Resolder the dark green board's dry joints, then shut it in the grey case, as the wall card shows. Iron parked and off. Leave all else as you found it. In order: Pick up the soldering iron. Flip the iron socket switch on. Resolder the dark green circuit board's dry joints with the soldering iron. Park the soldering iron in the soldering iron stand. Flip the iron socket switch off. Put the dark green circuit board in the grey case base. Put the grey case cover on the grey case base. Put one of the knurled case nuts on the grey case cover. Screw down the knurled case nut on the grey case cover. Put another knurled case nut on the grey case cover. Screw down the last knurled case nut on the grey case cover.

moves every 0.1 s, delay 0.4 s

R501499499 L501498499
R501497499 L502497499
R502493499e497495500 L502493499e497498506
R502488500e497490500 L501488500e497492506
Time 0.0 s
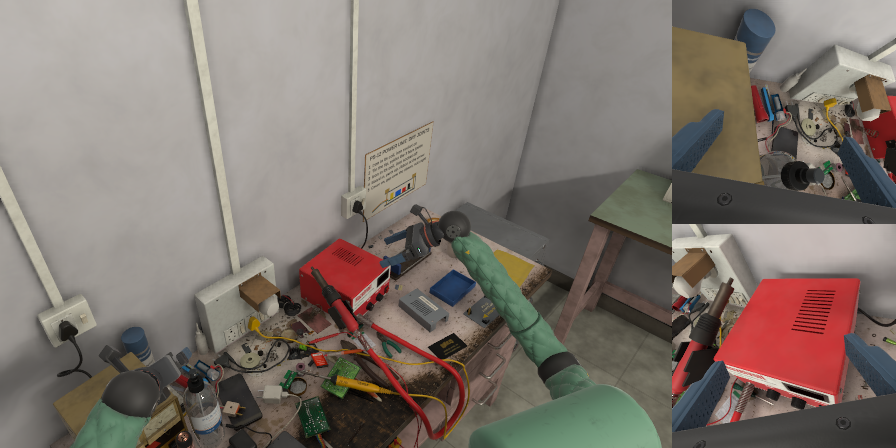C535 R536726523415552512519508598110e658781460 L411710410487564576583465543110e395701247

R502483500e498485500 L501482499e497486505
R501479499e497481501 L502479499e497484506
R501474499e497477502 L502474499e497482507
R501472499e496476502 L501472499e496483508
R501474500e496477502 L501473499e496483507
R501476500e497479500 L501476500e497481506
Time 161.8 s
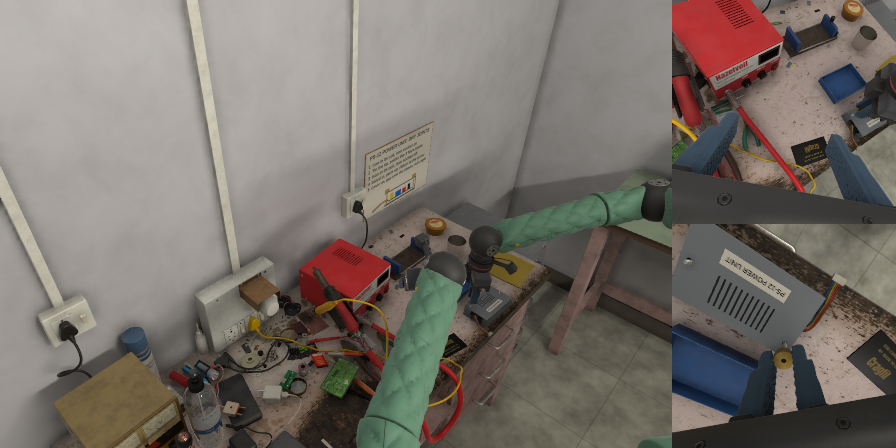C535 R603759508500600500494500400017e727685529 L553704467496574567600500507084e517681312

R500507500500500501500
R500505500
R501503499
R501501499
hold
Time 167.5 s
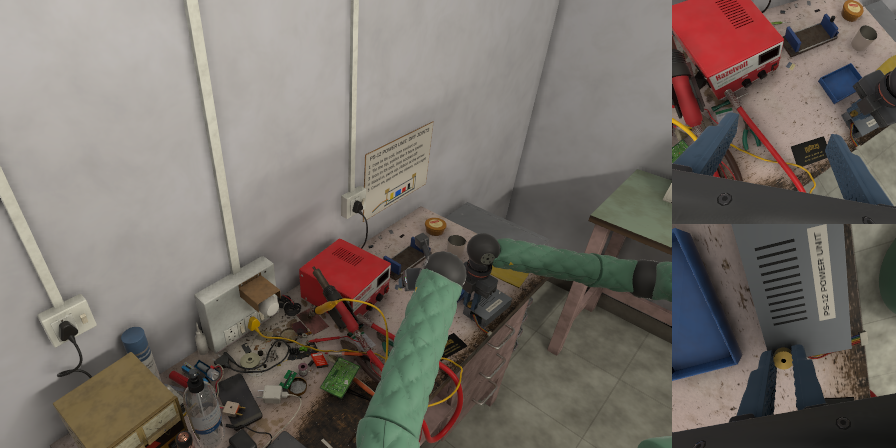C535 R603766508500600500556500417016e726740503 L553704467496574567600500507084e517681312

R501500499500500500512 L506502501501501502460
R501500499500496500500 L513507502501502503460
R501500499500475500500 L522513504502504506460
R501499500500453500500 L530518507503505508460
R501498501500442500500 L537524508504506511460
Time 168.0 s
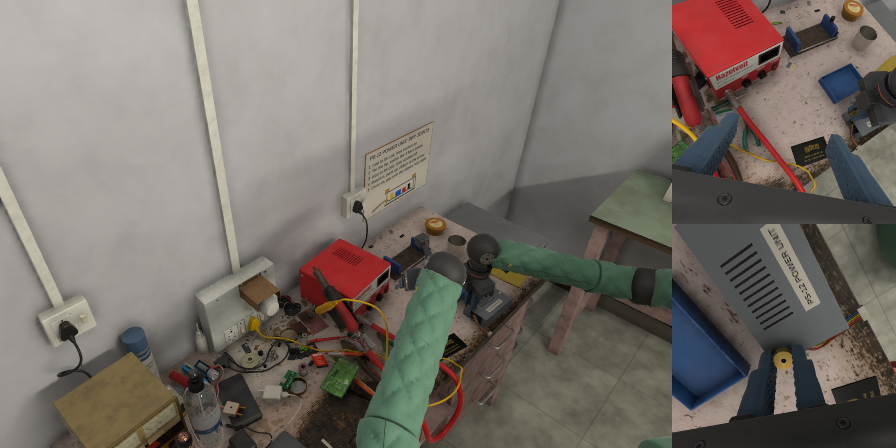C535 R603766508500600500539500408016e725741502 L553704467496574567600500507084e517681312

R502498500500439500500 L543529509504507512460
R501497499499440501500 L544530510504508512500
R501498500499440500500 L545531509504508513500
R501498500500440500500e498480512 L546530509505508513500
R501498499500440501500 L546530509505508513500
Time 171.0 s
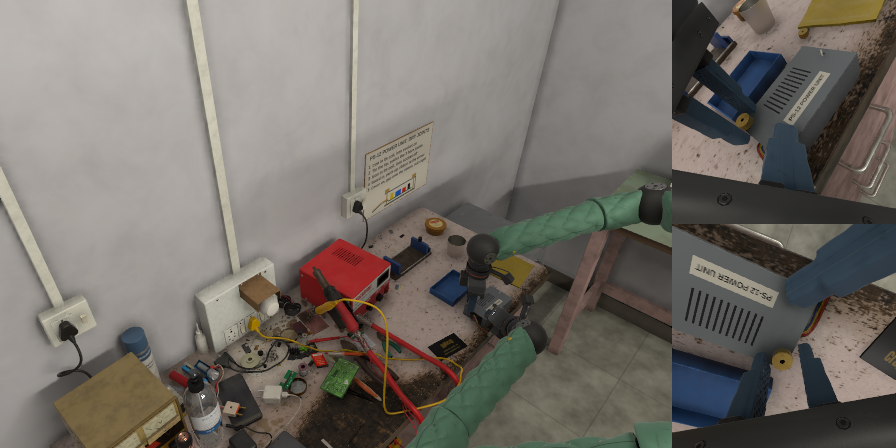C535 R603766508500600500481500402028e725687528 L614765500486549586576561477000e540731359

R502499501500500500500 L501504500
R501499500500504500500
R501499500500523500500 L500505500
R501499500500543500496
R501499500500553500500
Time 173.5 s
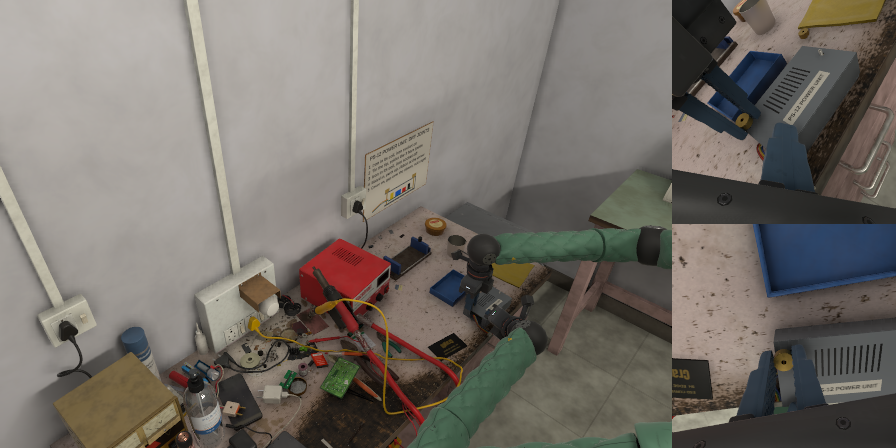C535 R603766508500600500574500567016e729717518 L614765500485549586576562478000e540731359

R501499499500561501500
R501499499500560501500
R501499499500561500500
R501499499499562500500
R501499499499546500500
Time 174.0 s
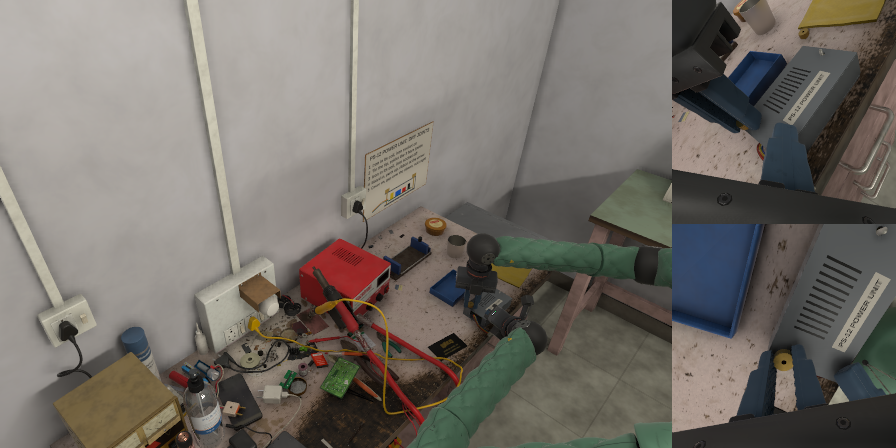C535 R603766509500600500594500467016e728729511 L614765500485549586576562478000e540731359

R501499499499523500500
hold
hold
R501499499500500500511
hold
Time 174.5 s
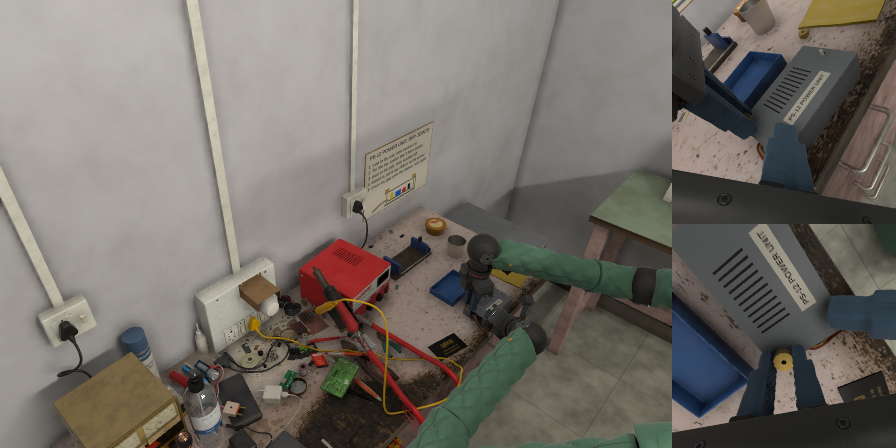C535 R603766509500600500526500403016e725742501 L614765500486549586576562478000e540731359

hold
hold
R501498500500494500500
R501498500500472500500
R501498500500451500500
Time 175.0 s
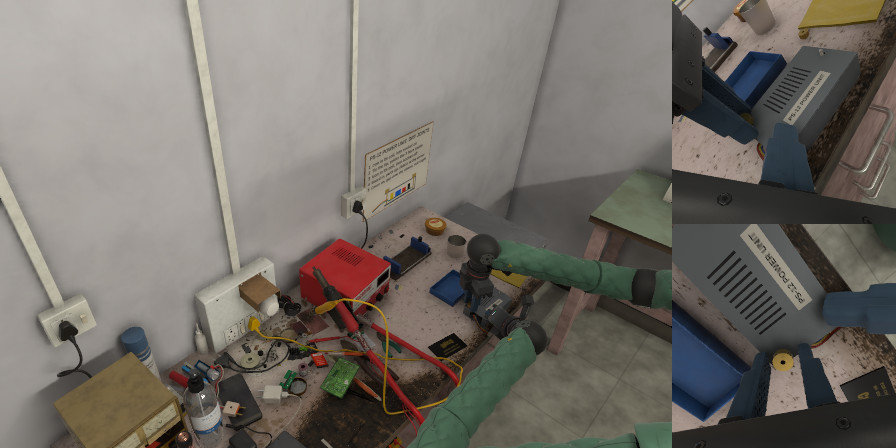C535 R603766508500600500526500403027e725742501 L614765500486549586576562478000e540731359

R501498500500440501500
R501499500500439501500
R501498500500439500500e501478515
R501498500500441500500
R501498500500442500500
R501498500500442500500
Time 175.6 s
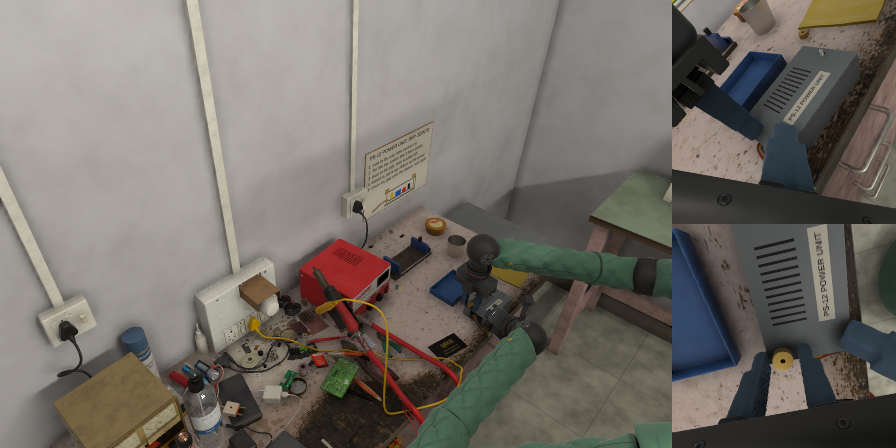C535 R603766508500600500575500434027e727734508 L614765500486549586576562478000e540731359

R501498500500441500500
R501499500500442501500
R501499499500441501500
R501498499500442500500
R501498500500442500500
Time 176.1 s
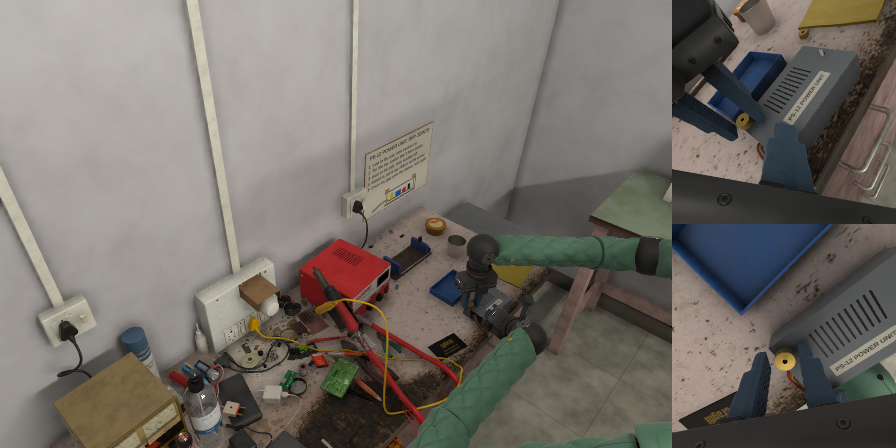C535 R603766508500600500593500536027e728722516 L614765500486549586576562478000e540731359

R501498500500441500500
R501499500500441500500
R501498500500442500500
R501499499500441500500
R501498499500441500500
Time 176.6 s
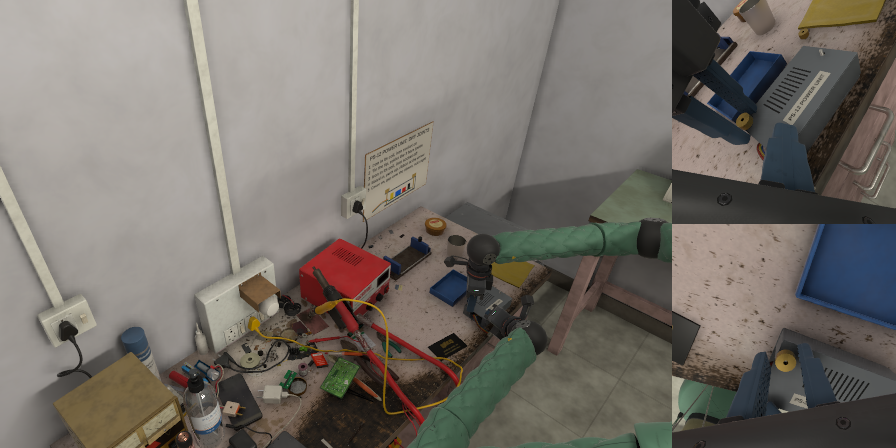C535 R603766508500600500514500599027e729711521 L614765500486549586576562478000e540731359

R501498499500441500500
R501498500500441500500
R501498500500442500500
R501499500500441500500
R501498499500442500500
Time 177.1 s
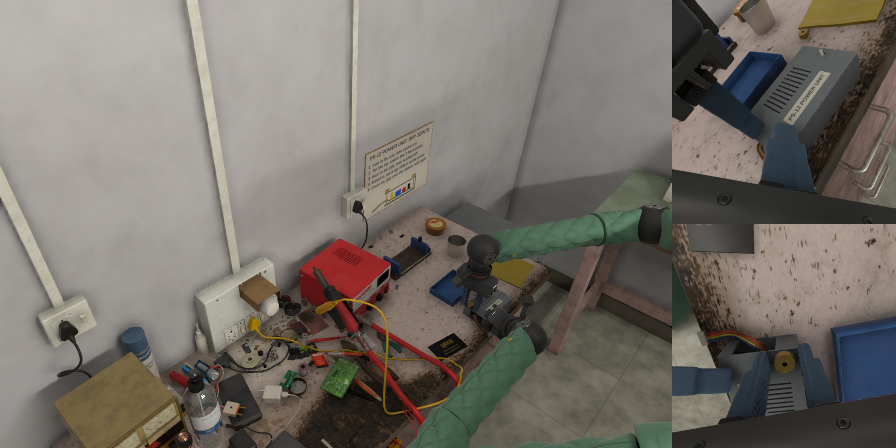C535 R603766508500600500420500561027e728701525 L614765500486549586576562478000e540731359

R501499499500442500500
R501498500500444500500
R501498500500443500500
R501499500500445500500
R500499499500463500500
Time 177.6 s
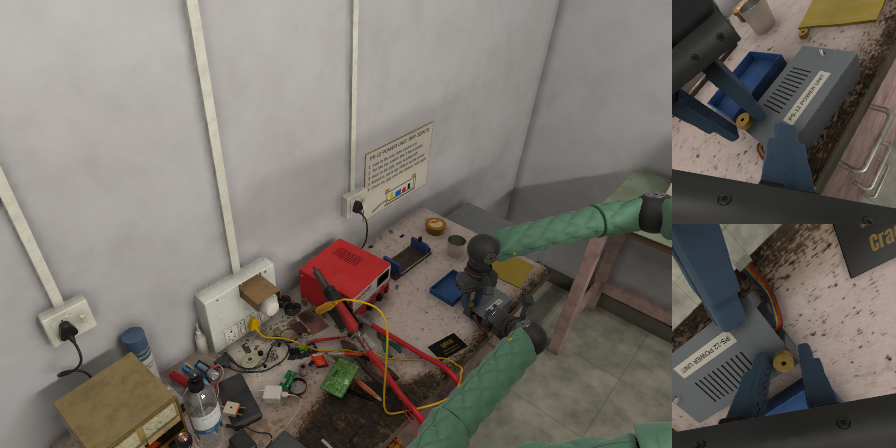C535 R603766508500600500409500459027e727693527 L614765500486549586576562478000e540731359

R501499499500484500500
hold
R501498500
R501498500500500500500
hold
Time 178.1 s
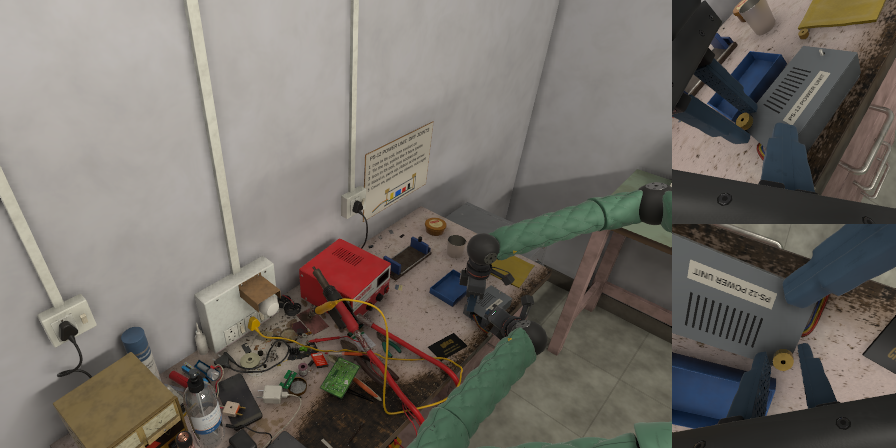C535 R603766509500600500477500403027e726687529 L614765500486549586576562478000e540731359

R501499500500500500486
hold
R501499500 L500505499
hold
R501499500500508500500 L500506499
R501499500500529500500
R501499500500548500496
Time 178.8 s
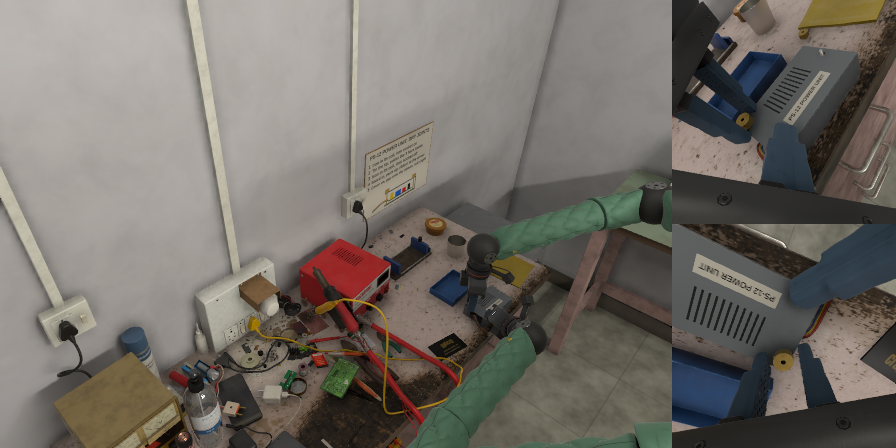C535 R603766509500600500480500402026e726687529 L614765500486549586576562478000e540731359

R501499500500556500500
R501499500500555500500
R501499500500555500500
R500499500500557501500e499520494
R500499500500557501500
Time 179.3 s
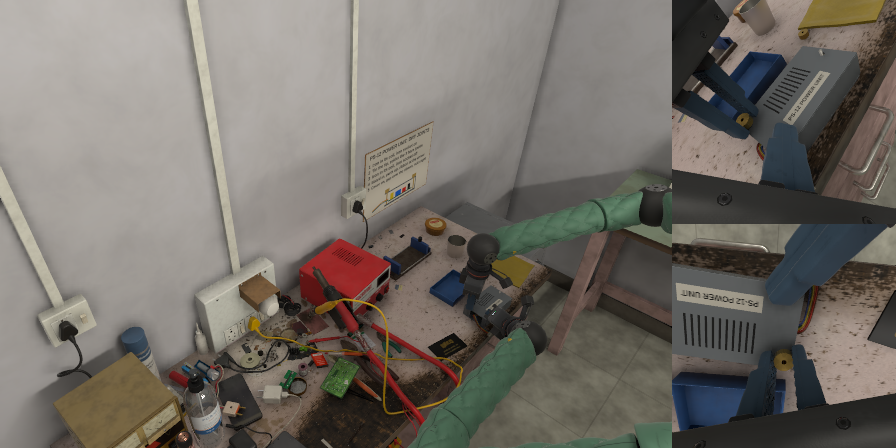C535 R603766509500600500445500416017e726689528 L614765500486548586576562478000e540732359

R501499499500557501500
R501499499500558500500
R500499499499559500500 L500505499498500500500
R500499499499559500500
R500499499500559501500
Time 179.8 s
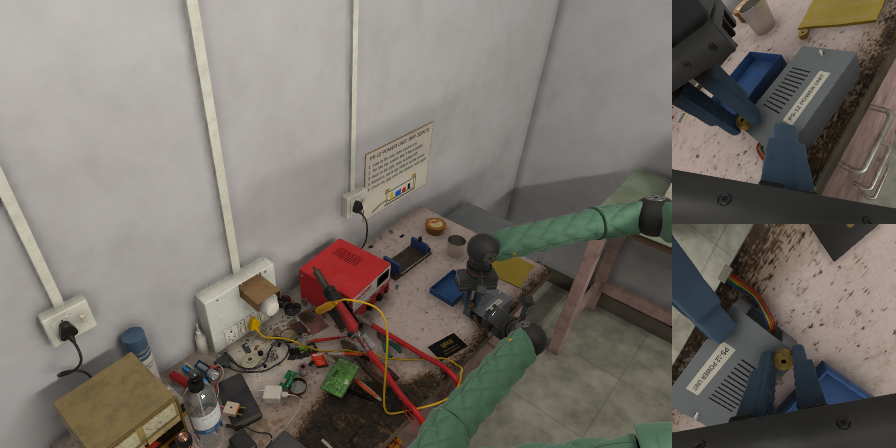C535 R603766509500600500401500512016e728698526 L614765500486548586576562478000e540731359

R500499499500560501500
R500499499500558500500
R500499500500559500500
R500499500500558500500
R500499500500558501500
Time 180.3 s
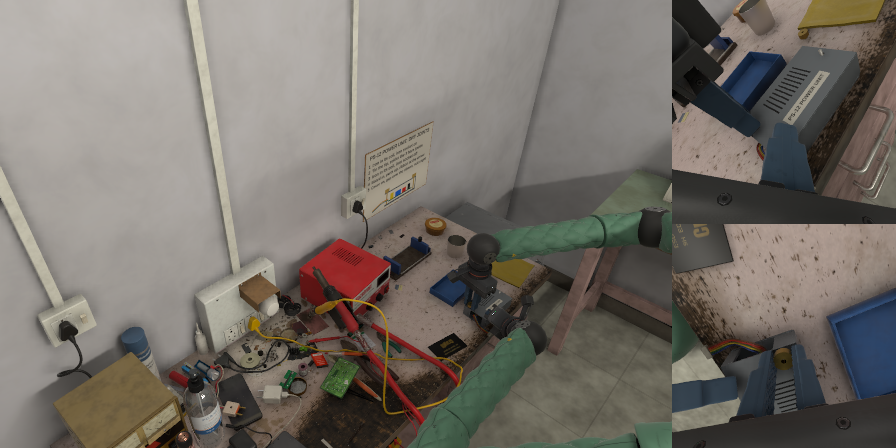C535 R603766509500600500463500593016e729707523 L614765500486549586576562478000e540731359

R500499500500560501500
R500499500500558501500
R500499500500559500500
R500499500500560500500e495526485
R500499500500558500500
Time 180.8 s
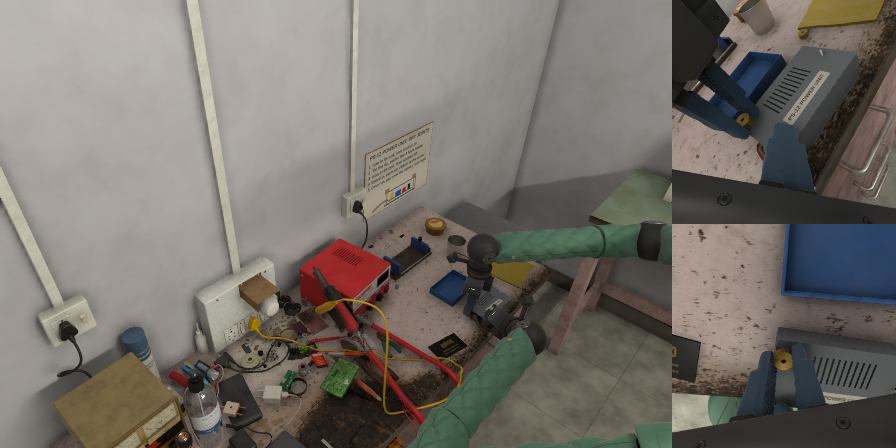C535 R603766509500600500555500583016e729715520 L614765500486549586576562478000e540731359

R500499500500560500500
R501499500500561501500
R501499500500561501500
R501499500499562500500
R501499499499560500500
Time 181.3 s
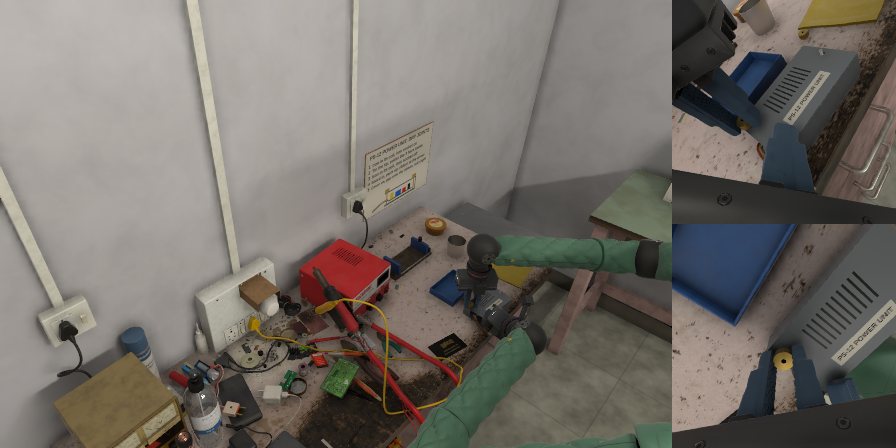C535 R603766509500600500600500493016e728726513 L614765500486549586576562478000e540731359

R501499499500540500500
hold
R501499499500503500500
hold
hold
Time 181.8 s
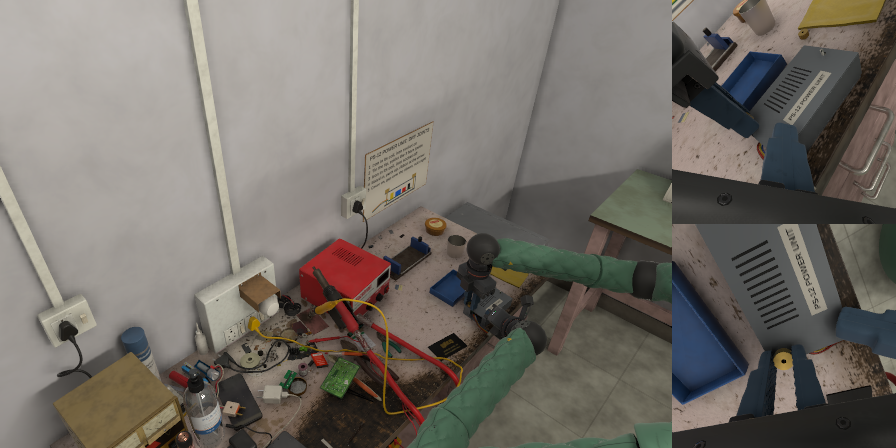C535 R603766509500600500539500408016e726739504 L614765500486549586576562478000e540731359

R501499499500499500511
hold
hold
hold
R501499500500497500500
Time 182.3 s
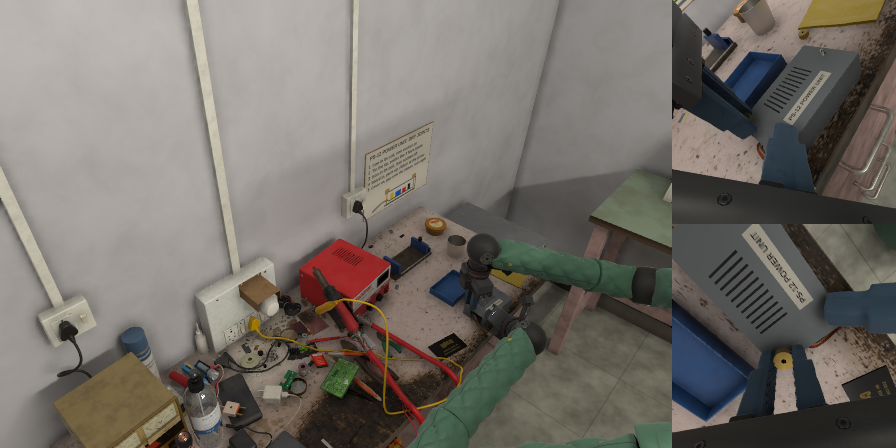C535 R603766509500600500525500403016e725741502 L614765500486549586576562478000e540731359

R501498500500478500500
R501498500500454500500
R501498500500441500500
R501499500500438500500
R501498499500438500500e501478515
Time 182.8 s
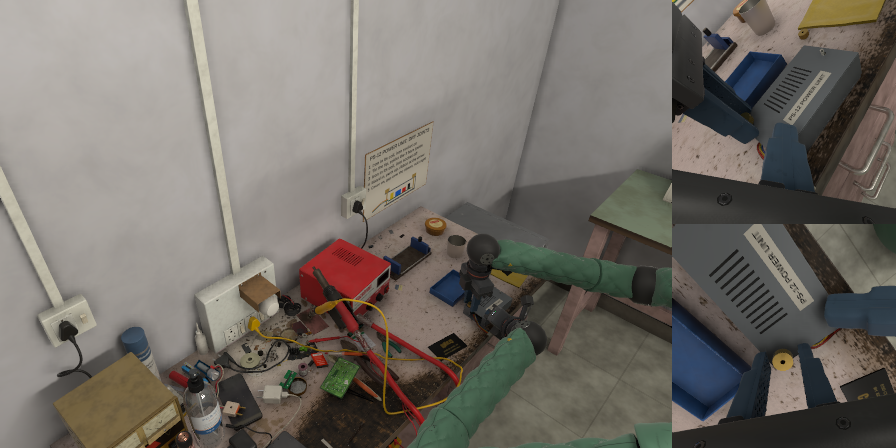C535 R603767509500600500530500405027e726741502 L614765500486548586576562478000e540731359

R501498500500440500500
R501499499499442500500
R501498500499442500500
R501498500500442501500
R501498500500441501500
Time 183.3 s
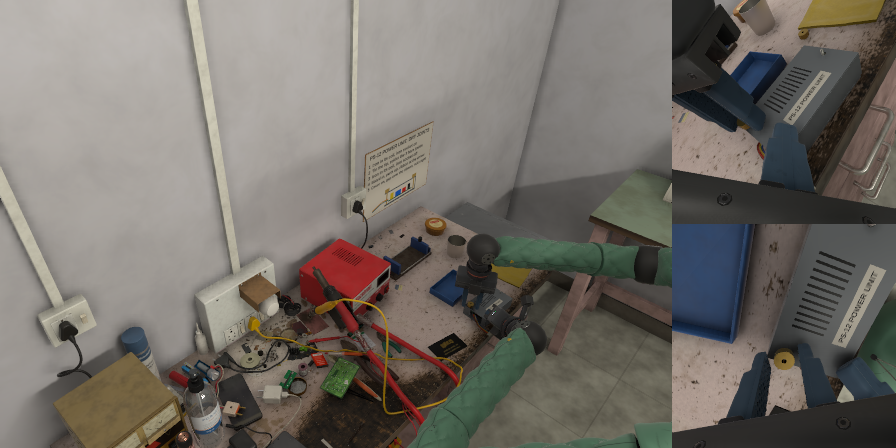C535 R603766509500600501598500479027e728729512 L614765500486549586576562478000e540731359

R501499499500441500500
R501499499500441500500
R501498500500441500500
R501498500500440500500
R501498500500441500500
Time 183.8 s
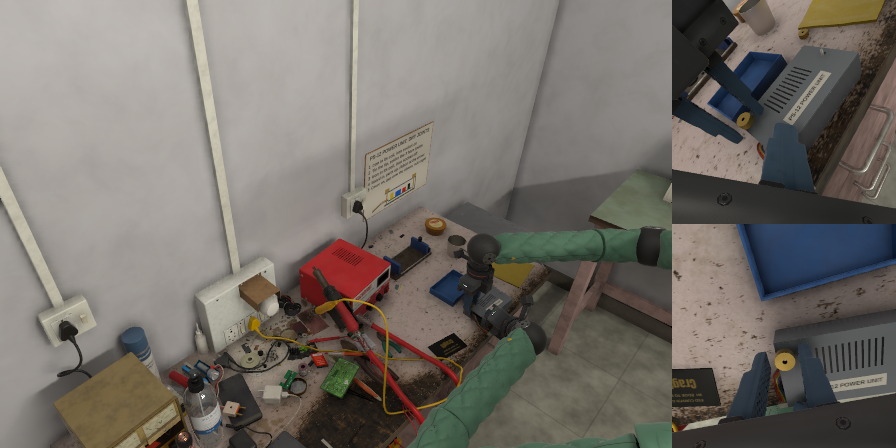C535 R603766509500600500566500575027e729717518 L614765500486549586576562478000e540731359

R501498500500442501500
R500498499500441501500
R500499499500441500500
R501499500500441500500
R501499499500441500500
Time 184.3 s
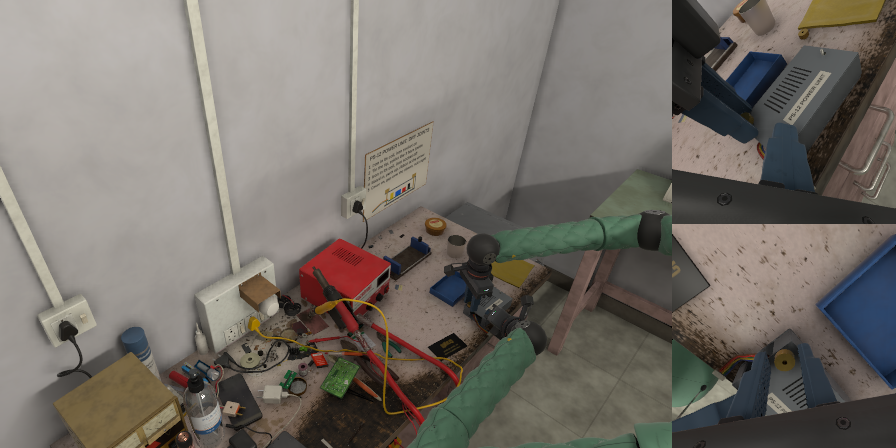C535 R603766509500600500466500594027e728706523 L614765500486549586576562478000e540731359

R501498500500442500500
R501498499500443500500
R501498500500443500500
R501499499500443500500
R500498500500444500500
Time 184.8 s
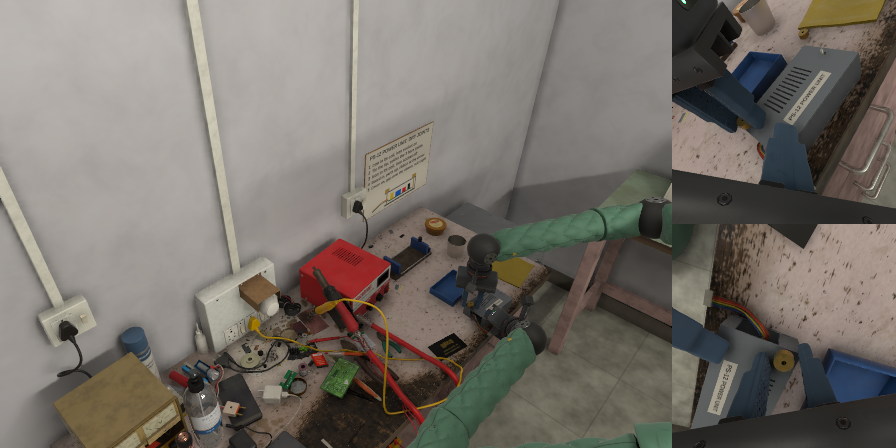C535 R603766509499600500401499515027e728698526 L614765500486549586576562478000e540731359

R501498500501444500500
R501499500501443500500
R501499499500455500500
R501499499500479500500
hold
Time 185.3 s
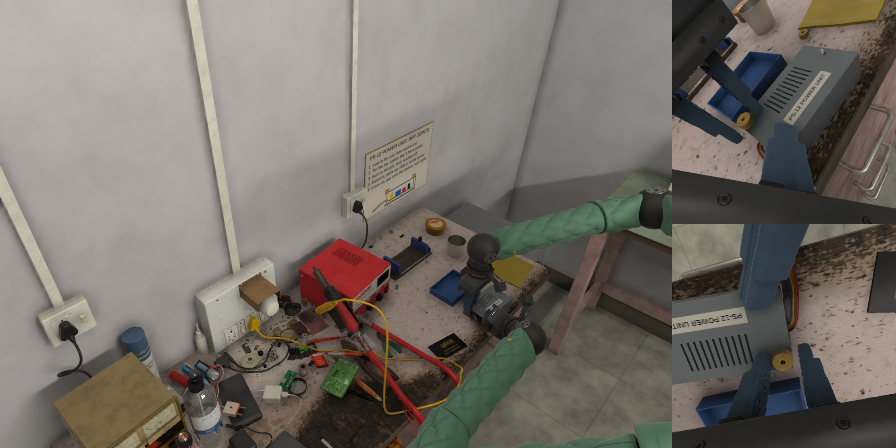C535 R603766509500600500435500424027e726691528 L614765500486549586576562478000e540731359

hold
hold
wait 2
R500499500
hold
R500498499
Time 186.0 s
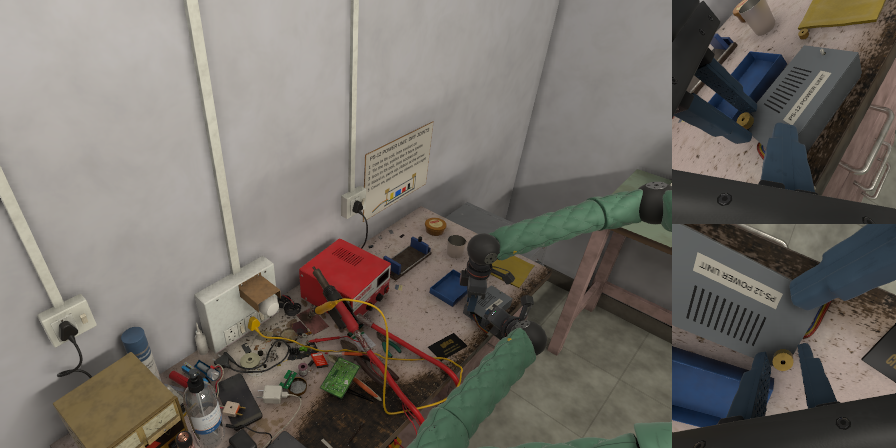C535 R603766509500600500480500402027e726687529 L614765500486549586576562478000e540731359

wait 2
R501499500500500500486
L501506499
hold
R501499500
hold
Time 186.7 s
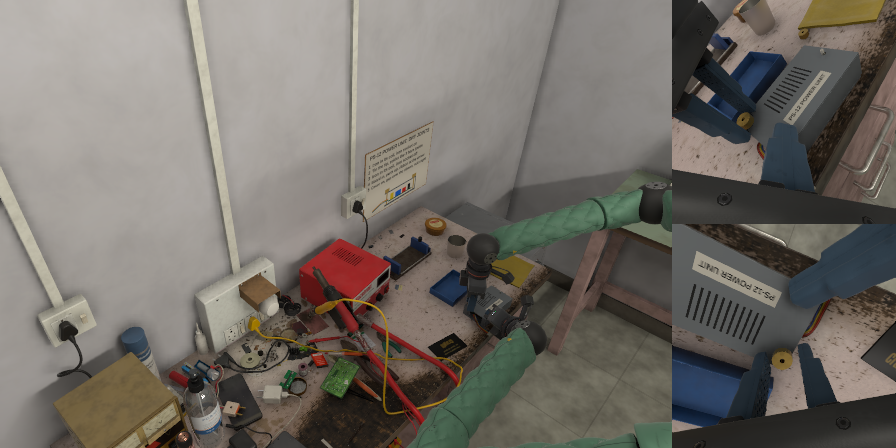C535 R603766509500600500480500402027e726687529 L614765500486549586576562478000e540731359

hold
R501499500500500500496
hold
R501499500500512500500
R501499500500533500500
R501499499499550500500
R501499499499555500500
R501499499500557500500
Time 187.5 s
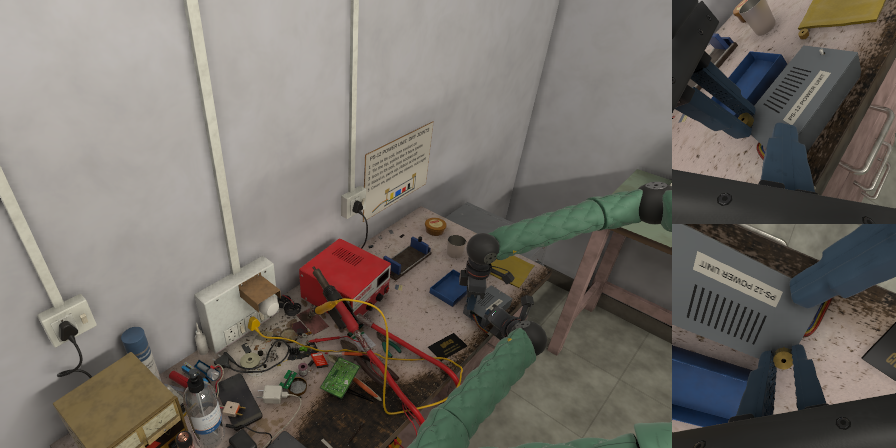C535 R603766509500600500480500402017e726687529 L614765500486548586575562478000e540732359

R501499499500557500500
R501499499500556501500
R501499499500557501500
R500499499499559500500
R500499499499558500500
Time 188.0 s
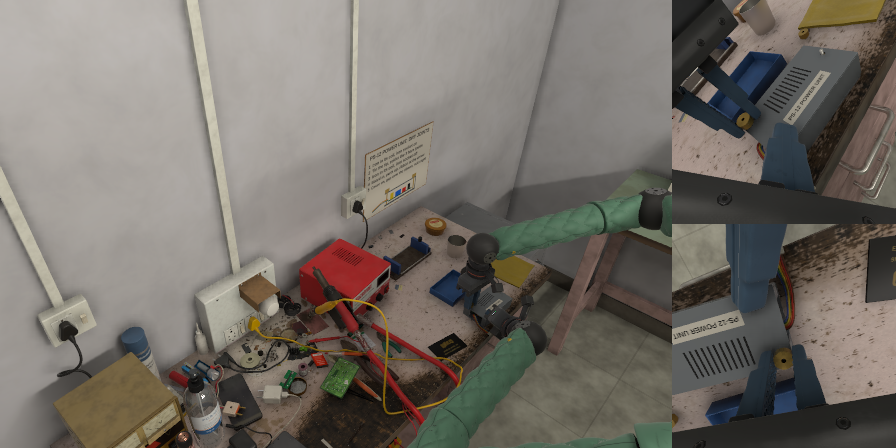C535 R603766509500600500415500448017e726692528 L614765500486548586575562478000e540732359

R500499499500560501500
R500499499500560501500e499522492
R500499500500559500500
R500499500500559500500
R500499500500559501500
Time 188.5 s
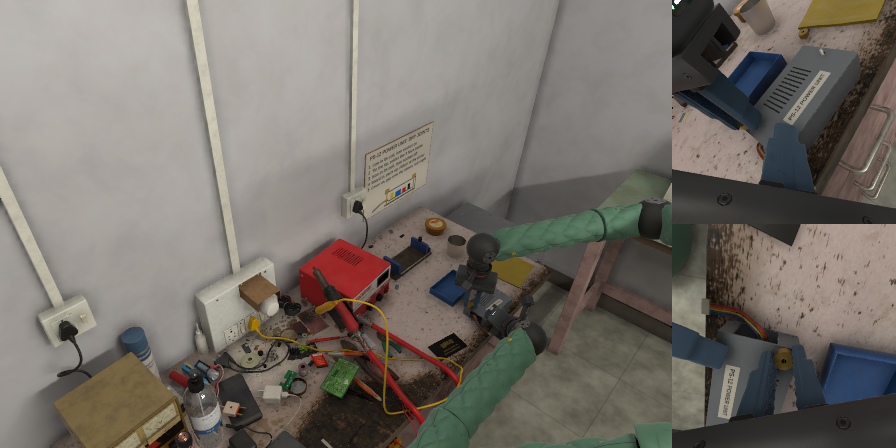C535 R603766509500600500411500546016e728699526 L614765500486548586575562478000e540732359

R500499500500559501500
R500499500500558500500
R500499500500559500500
R500499500500558501500
R500499500500559501500
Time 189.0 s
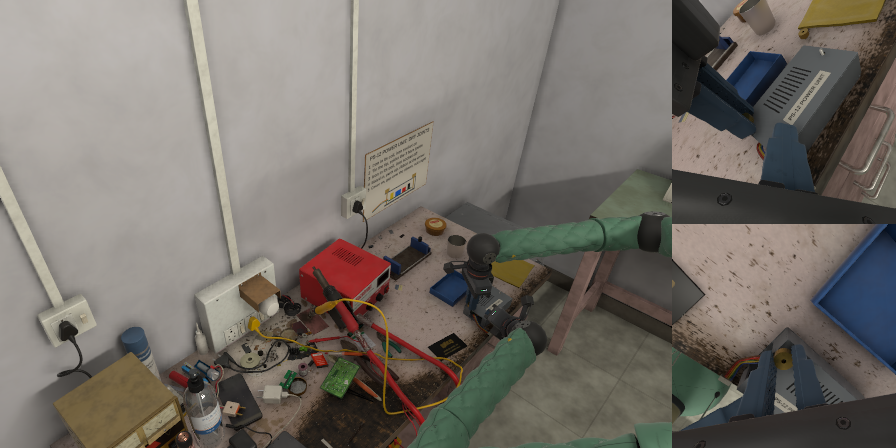C535 R603766509500600500499500600016e729709522 L614765500486548586575562478000e540732359

R500499500500559500500
R500499500500560500500
R500499500500559500500e495526484
R500499500500559501500
R500499500500561501500
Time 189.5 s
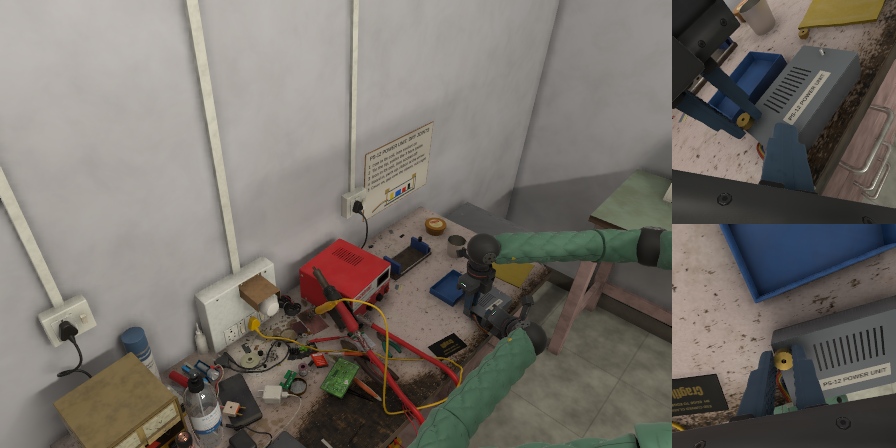C535 R603766509500600500586500550016e729718518 L614765500486548586575562478000e540732359

R500499500500562501500
R500499500499562501500
R500499500499555501500
R501499499500535500500
hold
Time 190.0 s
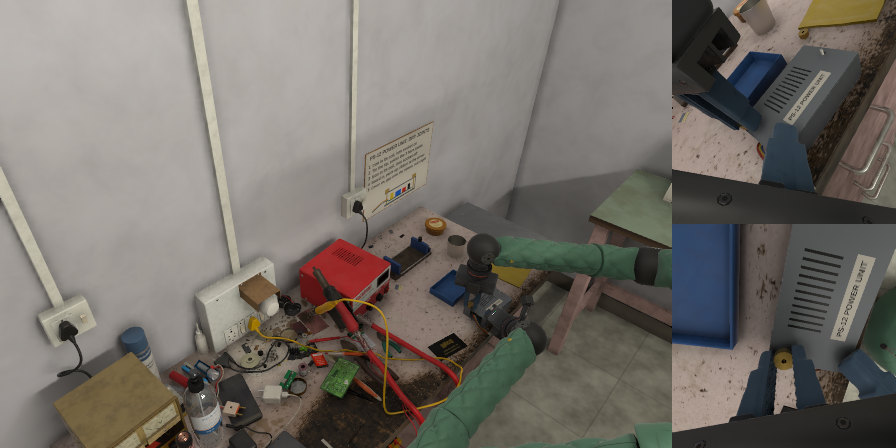C535 R603766509500600500585500447016e728731510 L614765500486548586575562478000e540732359

hold
R501499499500500500511
hold
hold
hold
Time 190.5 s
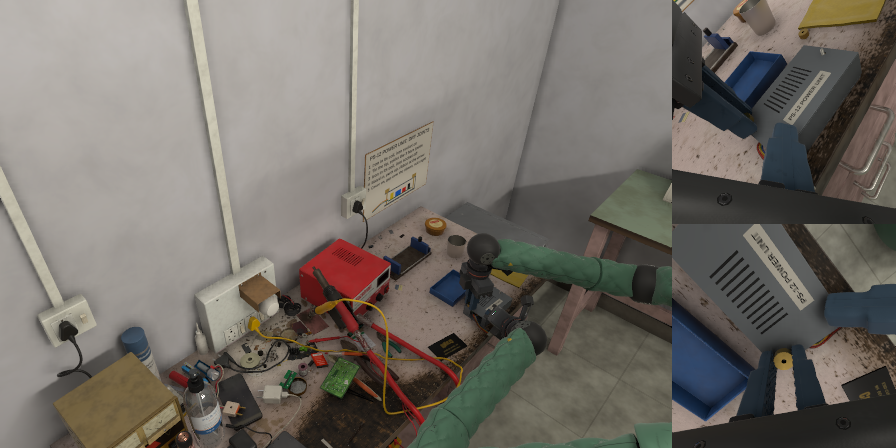C535 R603766509500600500525500403016e726740503 L614765500486548586575562478000e540732359

hold
R500499500500484500500
R500499500500460500500
R501498501500443500500
R502498501500440500500
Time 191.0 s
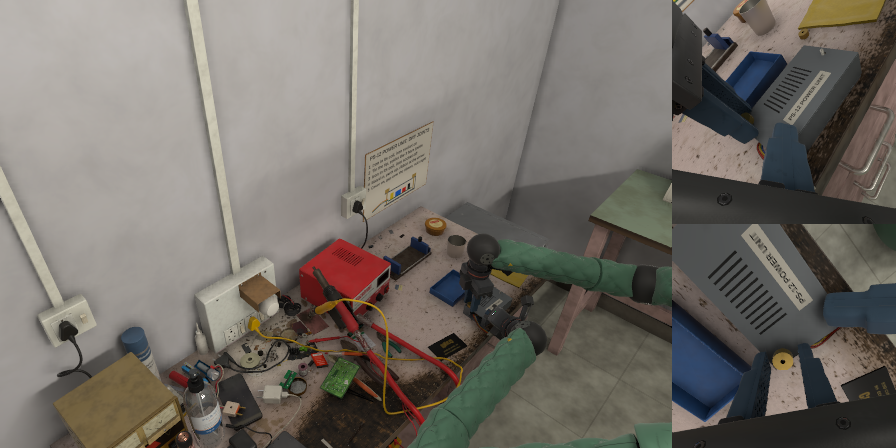C535 R603766509500600500525500403027e726740503 L614765500486548586575562478000e540732359

R502498500500439500500
R502499500500439500500
R501498499500440500500
R500498500500441501500
R501498500499441500500e499482509
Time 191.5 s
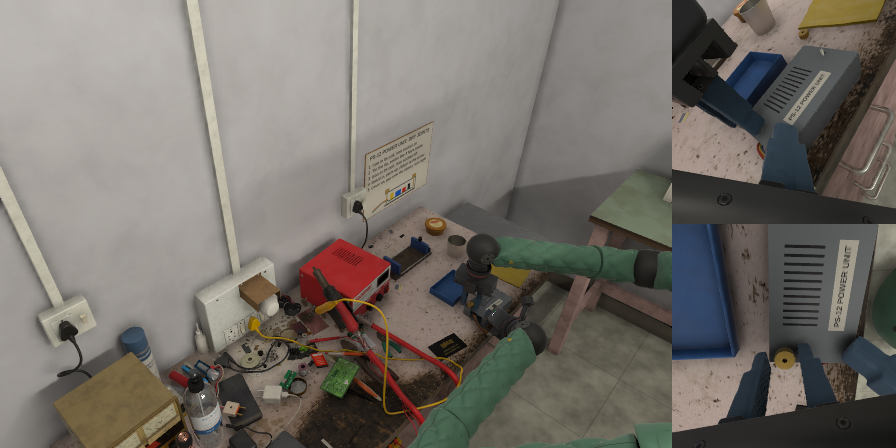C535 R603766509500600500587500451027e727731510 L614765500486548586575562478000e540732359

R501499500500440500500
R500498499500442500500
R501499499500441500500
R501498500500442500500
R501499500500441500500
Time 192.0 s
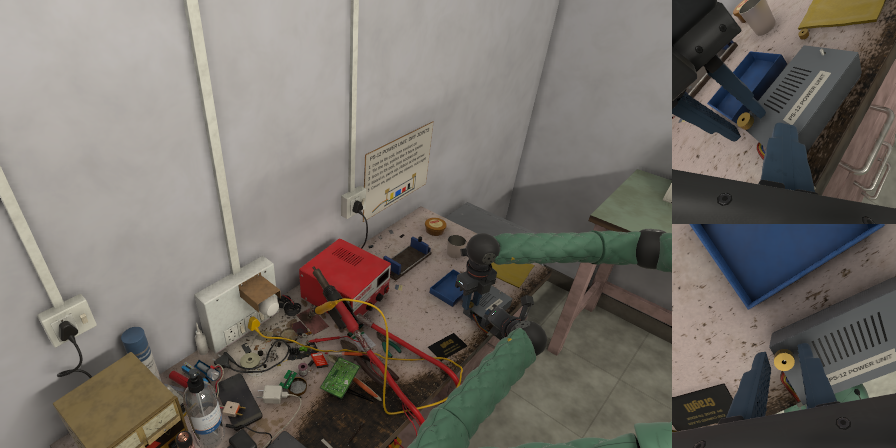C535 R603766509500600500584500554027e729719517 L614765500486548586575562478000e540731359

R501498500500441500500
R501498500500441500500
R501498500500441500500
R501499499499440500500
R501499500500441500500
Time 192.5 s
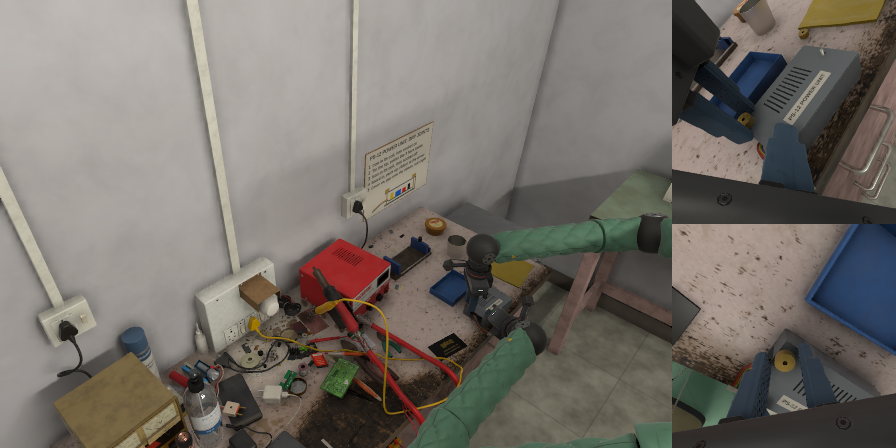C535 R603766509500600500482500598027e728706523 L614765500486548586575562478000e540731359

R501498500500441500500
R501498499500442500500
R501499499500442500500
R501498500500443500500
R501498500500444500500
